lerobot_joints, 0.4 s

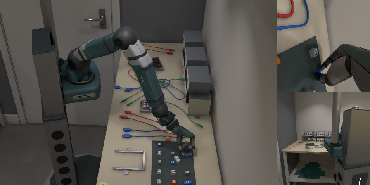R joints 47 48 107 -26 -51, 470 -468 16, -8 -60 -79, 99 -15 1, 4, tips 15 33 124, 16 60 126, 6 44 68. Torso joints 665. Base. Camera -10 -1475 1184, 19 78 -60, 97 -24 0
{"j1.pos": 47.2, "j2.pos": 48.4, "j3.pos": 106.9, "j4.pos": -26.3, "j5.pos": -51.3, "grip.pos": 4, "thumb_x.pos": 14.8, "thumb_y.pos": 33.3, "thumb_z.pos": 124.4, "index_x.pos": 15.5, "index_y.pos": 60.3, "index_z.pos": 126.0, "middle_x.pos": 6.4, "middle_y.pos": 44.0, "middle_z.pos": 68.4, "t1.pos": 664.9, "forward.pos": 0.0, "left.pos": 0.0, "turn_left.pos": 0.0}

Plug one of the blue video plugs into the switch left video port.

{"j1.pos": 48.8, "j2.pos": 47.9, "j3.pos": 99.5, "j4.pos": -8.1, "j5.pos": -26.1, "grip.pos": 0, "thumb_x.pos": 15.7, "thumb_y.pos": 38.8, "thumb_z.pos": 123.2, "index_x.pos": 16.5, "index_y.pos": 54.5, "index_z.pos": 124.4, "middle_x.pos": 6.3, "middle_y.pos": 43.9, "middle_z.pos": 68.2, "t1.pos": 664.7, "forward.pos": 0.0, "left.pos": 0.0, "turn_left.pos": 0.0}
